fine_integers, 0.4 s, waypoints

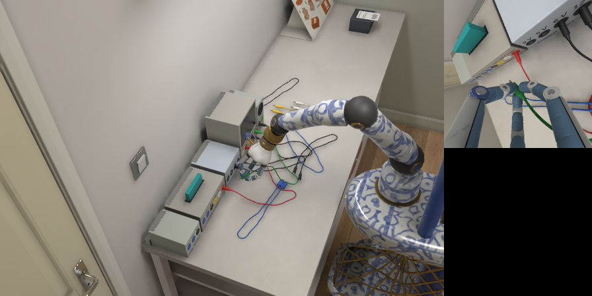R 583 175 951, 40 38 -83, -73 -41 -54, 8, tips 0 -12 144, 10 4 145, -11 5 145. Base. Camera 68 1230 2287, 35 -61 -71, -90 -43 -8
58292,17485,95057,-22418,12586,-2338,774,0,-1227,14408,1036,442,14498,-1091,517,14471,0,0,0

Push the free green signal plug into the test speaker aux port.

58102,7617,96046,-20474,13904,-2621,0,0,-542,14069,-864,-65,13398,807,20,13473,22,-4,1
